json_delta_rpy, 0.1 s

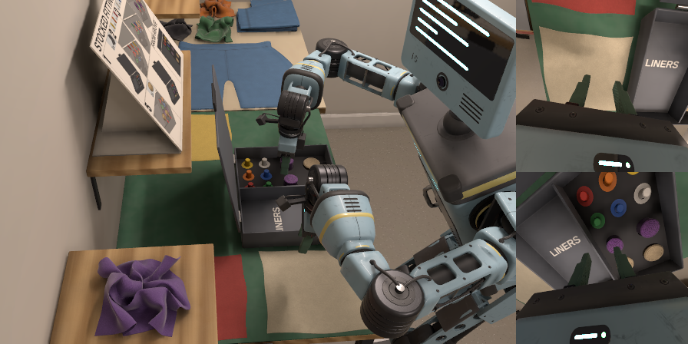R 467 -224 121, 2 -1 -100, -28 -96 0, 42. L 469 78 139, 16 -3 -99, -16 -99 0, 42. Base. Camera 701 902 1126, -10 -73 -67, -99 10 3

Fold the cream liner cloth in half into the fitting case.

{"right": {"position": {"x": 6.8, "y": 16.6, "z": -0.6}, "rotation": {"roll": -0.1, "pitch": -0.2, "yaw": 1.1}}, "left": {"position": {"x": -8.9, "y": 4.0, "z": -2.3}, "rotation": {"roll": 0.2, "pitch": 0.4, "yaw": 0.5}}}
